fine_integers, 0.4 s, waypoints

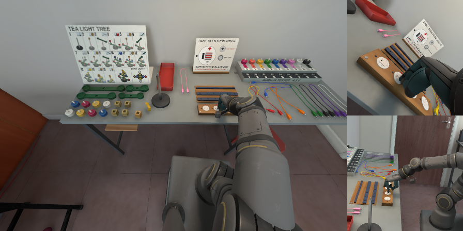R 380 -25 31, 18 1 -98, 98 8 18, 0, tips 18 37 68, 15 39 104, 5 37 63. Base. Camera 6 165 479, 56 5 -82, 9 -100 0
38025,-2475,3131,20379,22186,1945,0,1805,3653,6776,1467,3881,10403,495,3657,6268,0,0,0

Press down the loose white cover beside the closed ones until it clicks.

38160,-2422,3033,20375,22189,1934,0,1829,3702,6810,1251,4868,10633,493,3656,6257,0,22,1
